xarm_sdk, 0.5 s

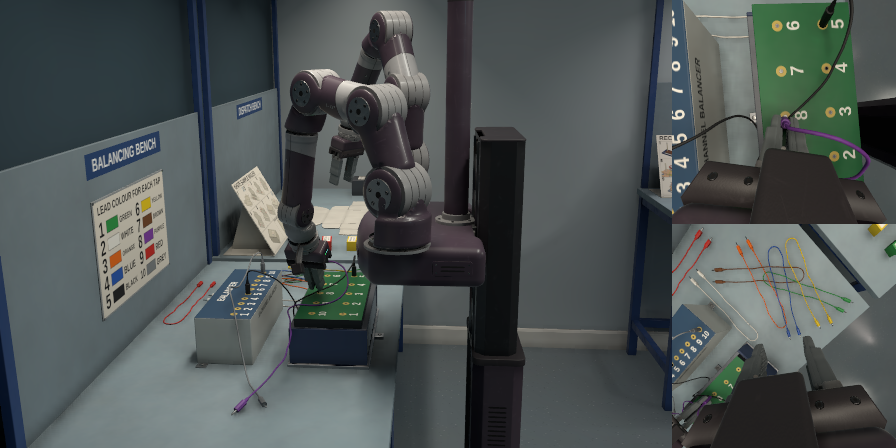R 242 -452 330, 21 -14 -97, -57 -82 -1, 50. L 264 -87 143, -12 -45 -89, -97 25 0, 10. Base. Camera 9 1536 696, 12 -96 -24, -99 -12 -2
right.set_servo_cartesian([242.0, -452.2, 330.1, -179.6, -14.6, -35.2])
right.set_gripper_position(451)
left.set_servo_cartesian([263.9, -86.5, 143.1, -179.9, -27.6, -104.8])
left.set_gripper_position(92)
base.move(0.0, 0.0, 0.0)

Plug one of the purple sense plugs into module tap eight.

right.set_servo_cartesian([242.1, -452.4, 330.0, -179.6, -14.7, -35.2])
left.set_servo_cartesian([271.4, -96.7, 142.7, -179.9, -27.6, -104.8])
left.set_gripper_position(2)
base.move(0.0, 0.1, 0.0)
